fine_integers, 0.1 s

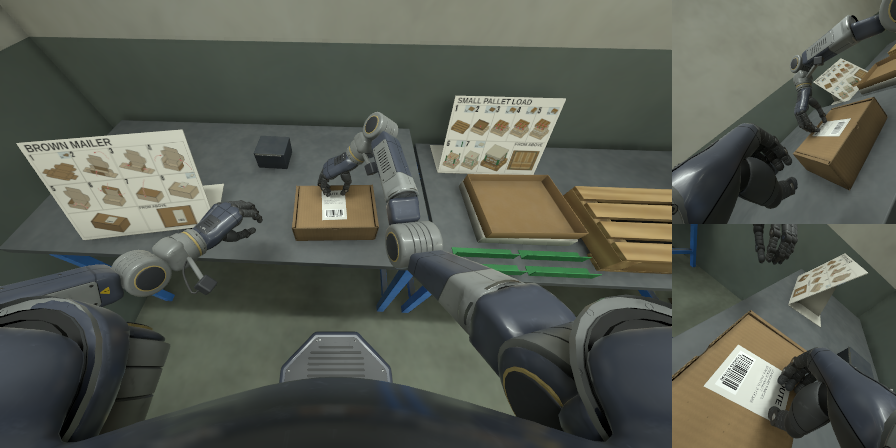R 578 2 95, -5 0 -100, -1 100 0, 31, tips 16 23 124, 21 70 125, 4 69 125, -12 71 122, -28 72 109. L 407 209 167, 47 -31 -83, -69 45 -56, 17, tips 15 -31 124, 21 -62 125, 4 -63 125, -12 -63 121, -27 -65 109. Base. Head 0 57. Camera 100 1 647, 54 0 -84, 0 -100 0
57782,227,9463,215,-30964,-45,3100,1574,2344,12425,2098,7032,12535,416,6856,12454,-1242,7082,12190,-2756,7244,10919,40662,20936,16684,-13148,24318,-7441,1652,1537,-3086,12440,2069,-6222,12549,406,-6255,12531,-1193,-6256,12142,-2723,-6514,10940,0,0,0,-10,9996

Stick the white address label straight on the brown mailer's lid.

57683,123,8744,215,-30868,26,3340,1279,2400,12423,2095,7046,12535,344,7380,12738,-1245,7079,12194,-2747,7286,10918,40775,20948,16636,-13156,24328,-7433,1636,1538,-3158,12442,2068,-6226,12547,407,-6259,12528,-1192,-6197,12122,-2714,-6512,10942,11,-4,1,-14,9992
